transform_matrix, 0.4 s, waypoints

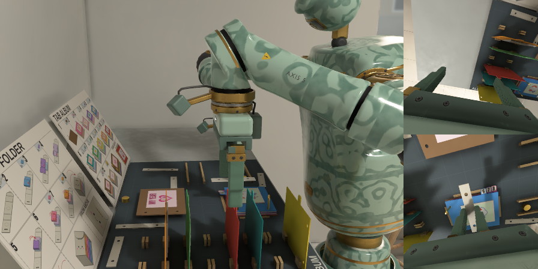R 368 -4 872, 1 -1 -100, 2 -100 1, 19. L 436 405 1021, 0 -1 -100, -1 -100 1, 110. Base. Camera 521 1000 1266, -6 -96 -26, -100 7 0
right matrix: 1.000 0.023 0.006 0.368 0.023 -1.000 -0.005 -0.004 0.006 0.005 -1.000 0.872; gripper: 0.019
left matrix: 1.000 -0.006 0.001 0.436 -0.006 -1.000 -0.006 0.405 0.001 0.006 -1.000 1.021; gripper: 0.110
base: 0.000 0.000 0.000

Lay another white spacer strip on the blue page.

right matrix: 1.000 0.006 -0.003 0.324 0.006 -1.000 -0.006 0.021 -0.003 0.005 -1.000 0.865; gripper: 0.000
left matrix: 1.000 -0.006 0.002 0.436 -0.006 -1.000 -0.007 0.405 0.002 0.007 -1.000 1.021
